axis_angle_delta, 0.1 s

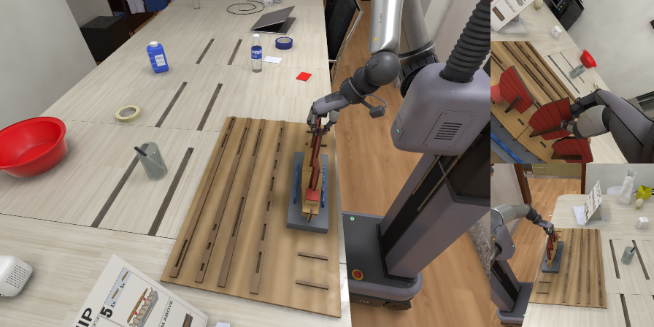R 350 104 254, 4 0 -100, 100 1 4, 2, tips 12 31 104, 19 46 105, 5 46 105, -8 36 46. Base. Camera 418 669 711, 17 -67 -73, -98 -19 -5

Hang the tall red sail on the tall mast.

position: 0.0 0.0 0.1; gripper: 0.6; thumb: 0.0 -0.3 0.0; index: 0.0 0.3 0.0; middle: 0.0 0.3 0.0; ring: 0.0 0.0 0.0
base: 0.0 0.0 0.0
